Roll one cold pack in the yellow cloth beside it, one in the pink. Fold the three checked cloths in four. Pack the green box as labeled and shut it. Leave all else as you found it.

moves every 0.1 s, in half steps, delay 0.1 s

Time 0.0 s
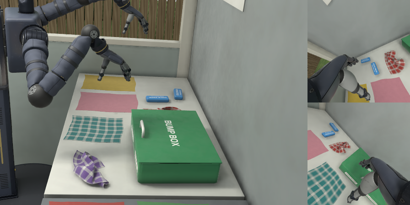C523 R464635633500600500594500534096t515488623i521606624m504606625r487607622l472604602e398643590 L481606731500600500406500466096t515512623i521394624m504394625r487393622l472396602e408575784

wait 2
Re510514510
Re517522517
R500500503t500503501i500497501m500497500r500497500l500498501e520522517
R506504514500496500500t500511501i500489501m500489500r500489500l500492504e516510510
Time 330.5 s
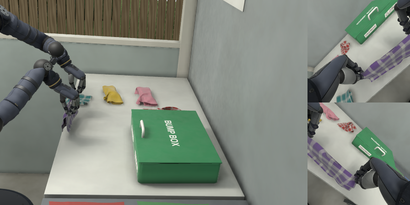C523 R418671620497600500598503518000t512539624i521551626m504552626r487547621l473549609e364656549 L415671674496600500400497508000t516460626i523445627m504449626r487453621l472451609e363636750

R438510494499500513500 L436510496500500511500
R445512496499500513500 L445512496500500511500
R460514497499500513500 L460514497500500511500
R476516499500500511500 L476516499500500511500
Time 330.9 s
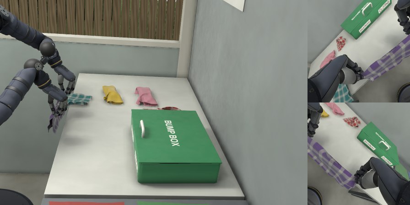C523 R405674618488599499598512518000t512539624i521551626m504552626r487547621l473549609e359658547 L402674672489599499401489508000t516460626i523445627m504449626r487453621l472451609e360637751

R487518499500500508500 L489520500500500511500
R496524499499500507500 L496524499500500508500
R499530499499500507500 L499530499500500506500
R500534500500500506500 L500534500500500506500
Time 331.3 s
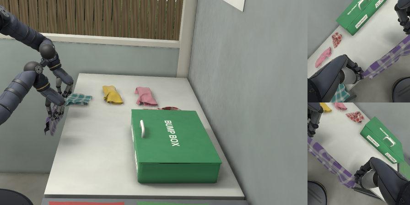C523 R402678618482598499597518518000t512539624i521551626m504552626r487547621l473549609e357659547 L400678672482598499402482508000t516460626i523445627m504449626r487453621l472451609e359638751

R500534500501500504500 L499536501500500506500
R501534499500500506500 L499534501
R501530499 L500528500500500503500
R500522500 L500522500500500503500
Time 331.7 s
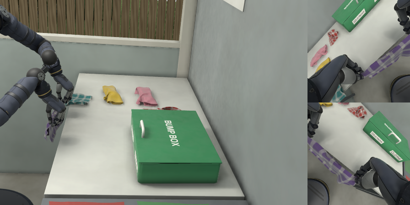C523 R402686618478598499596522518000t512539624i521551626m504552626r487547621l473549609e354660547 L399686672479598499403479508000t516460626i523445627m504449626r487453621l472451609e357640751

hold
R499504499
R499500499 L501500501
hold
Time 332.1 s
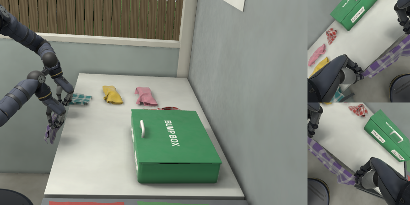C523 R402688618478598499596522518000t512539624i521551626m504552626r487547621l473549609e353661546 L399688672478597499403478508000t516460626i523445627m504449626r487453621l472451609e356641750

hold
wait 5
R501500499
R506502500500500503500 L506502500500500503500
R513504501499500507500 L513504501499500507500
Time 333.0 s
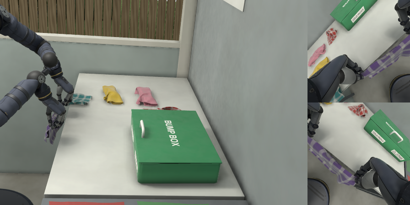C523 R402688618478598499596522518000t512539624i521551626m504552626r487547621l473549609e353661546 L400688672478597499403478508000t516460626i523445627m504449626r487453621l472451609e356641750

R523506503500500511500 L523506503499500510500
R530510501501500513500 L530510504500500511500
R534512500500500514500 L534512503500500514500
R535514501499500516500 L535512501500500517500
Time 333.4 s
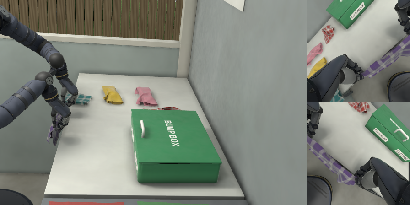C523 R407690619470595499594530518000t512539624i521551626m504552626r487547621l473549609e357660549 L404690673470595499405470508000t516460626i523445627m504449626r487453621l472451609e359641749

R537512503499500516500 L537512503500500517500
R537514503500500517500 L535514504499500518500
R537514503499500518500 L535516504499500518500
R537516503499500518500 L537516503499500518500
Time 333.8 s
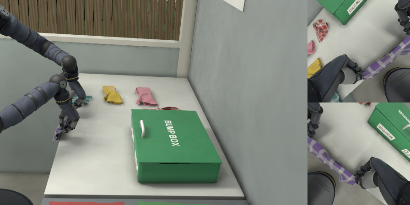C523 R414692619458591498589542517000t512539624i521551626m504552626r487547621l473549609e363659554 L411692673458591498410458508000t516460626i523445627m504449626r487453621l472451609e364641745

R535516501499500518500 L537516503499500518500
R535516501499500518500 L535516504499500518500
R537514503500500517500 L535514504500500517500
R538514501500500517500 L537512503500500517500
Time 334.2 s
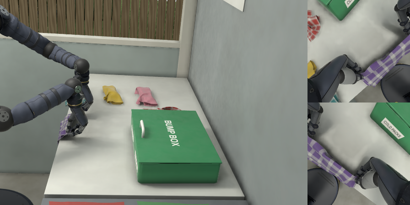C523 R422696620444583497581556517000t512539624i521551626m504552626r487547621l473549609e372655562 L420696674444583497417444509000t516459626i523445627m504449626r487453621l472451609e371641737

R535512501500500514500 L537510503500500514500e533490470
R535510501500500511500e538470518 L535510504500500511500
R535508501500500508500e541464513 L535510504500500508500
R538506501499500507500e535466518 L535508504499500507500
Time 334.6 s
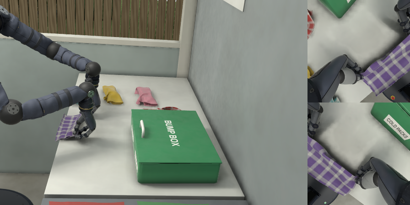C523 R429698620437577497576563517000t512539624i521551626m504552626r487547621l473549609e378651566 L426698674437577497423437509000t516459626i523445627m504449626r487453621l472451609e376640732

R537506503500500506500 L538506504500500506500
R537506503500500506500 L538506504500500506500
R534506503500500506500 L533506504500500506500
R533504501499500504500 L531504503500500506500
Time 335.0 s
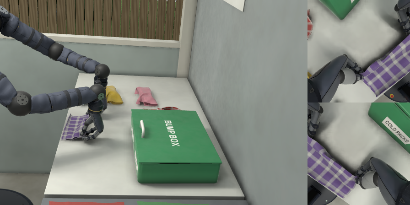C523 R437699621433574497572567517000t512539624i521551626m504552626r487547621l473549609e384645572 L434699675433574496426433509000t516459626i523445627m504449626r487453621l472451609e382638725

R525502500499500504500 L524502501
R517500500 L517500503500500503500
L508502503
R501500499
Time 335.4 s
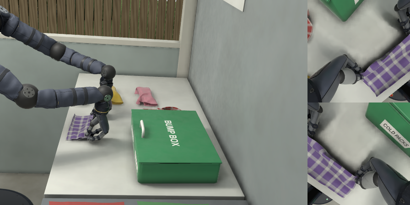C523 R441699622430572497570569516000t512539624i521551626m504552626r487547621l473549609e389640579 L439699676430572496428431510000t516459626i523445627m504449626r487453621l472451609e385637720

hold
hold
R500500500500500497500t505523491m501493497 L499498501501500496500
R500500500500500494500t504516494i499492497m501497498r500505501l499505501 L499498501501500493500t501483493i498510495m501503497r500496501l499496501
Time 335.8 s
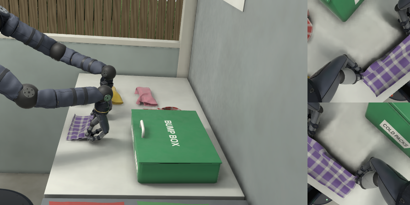C523 R441700622431572497571569516000t512539624i521551626m504552626r487547621l473549609e389640579 L439700675431572496428431509000t516459626i523445627m504449626r487453621l472451609e386636719

R500498497500500489500t503501498i500504499m500506499r500508500l499510501 L499500499501500490500t500499497i498499498m500493499r500492500l499490501
R500498497500500486500t503491500i500513501m500512500r500518502l499516500 L499500499501500487500t499510499i498491499m500488499r500481502l499484501
R501500499501500484500t503488500i500513499m500512500r500514500l500513500 L501498499500500483500t499513500i499491499m500488500r500486500l500486500
R503498500503500483500t501488501i500512499m500508500l501506499 L501498499500500483500t499514500i500491499m500491500l501492499
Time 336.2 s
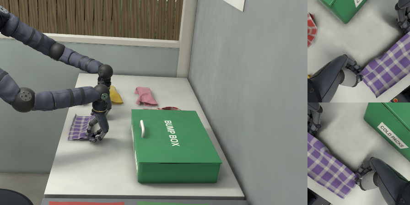C523 R442700621437578496576562516008t515536624i521559626m504559625r487559622l472561610e387642575 L439700675437578497422438509007t515463624i521441626m504441625r487441623l471439610e384637723

R503500500501500482500t500495500i500504499m500507500r500504499l501504499 L504500499501500482500t500506500i500496500m500493501r500497499l501496499
R503502500501500482500t500499500 L504502499501500482500t500501500i500499500m500495500
R504500501501500482500t500501500i500498500m500504501r500501500 L504500499500500483500l500499500
R506500500500500483500 L504500499500500483500i500501500
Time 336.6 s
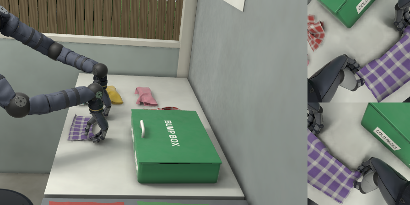C523 R443700621448586497584551517022t515528624i521566625m504565624r487565622l473566609e383646570 L440700675448586498415449508023t515472624i521435625m504434625r487435622l472433609e381639727

R506500500500500483500i500499500m500501501 L506500500501500482500m501498501
R507500501501500482500m500499500 L508500500501500482500m500501501
R510500501501500482500 L511500500499500482500m500502501
R511500500501500482500m500498500 L511500500500500483500m500503500
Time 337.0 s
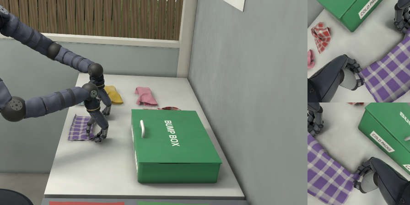C523 R445700621461592498590539517022t515529624i521565625m504567625r487566622l473567609e381648566 L442700675460592498408460508022t515471625i521435625m504432626r487435622l472433609e378640730

R511500500501500484500 L510500501500500483500
R511498500501500484500 L511498500500500483500
R511498500501500484500 L511498500501500484500
R510498501500500486500 L511498500501500487500
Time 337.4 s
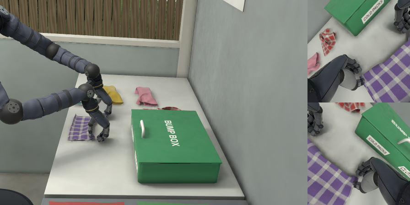C523 R448700621472596499594528518021t515529624i521565625m504565625r487566622l473567609e378650564 L445700675472596498404472508021t515471625i521435625m504435625r487435622l472433609e376641733

R510498501501500487500 L510498501501500487500
R510498501500500489500 L510498501500500489500e497496508
R507500499500500492500 L506500500500500492500
R506498500501500493500 L506498500501500493500
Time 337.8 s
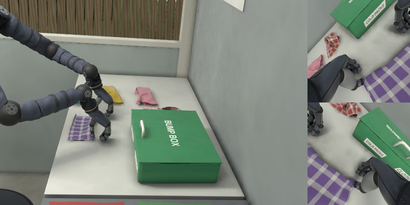C523 R450700622480598499596520518021t515529624i521565625m504565625r487566622l473567609e377651563 L448700675480598499402481508021t515471625i521435625m504435625r487435622l472433609e375641734

hold
hold
hold
R501494501499500499500 L503494500499500499500t500508500i500492500m500492500r500492500l500492500
R504484501499500496500 L506484500499500496500t500515500i500484500m500485500r501488500l500487500
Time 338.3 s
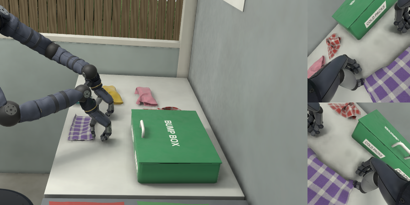C523 R451699622483598500597517518021t515529624i521565625m504565625r487566622l473567609e376651562 L448699675483598500402483508021t515471625i521435625m504435625r487435622l472433609e375641734

R507474501500500494500 L506472500500500494500r501488500
R507468499501500493500 L506466500501500493500r500491500l500492500
R504466499500500492500 L506468500500504492500l500496500
R503470497500500492500e503492486 L501474499500510492500
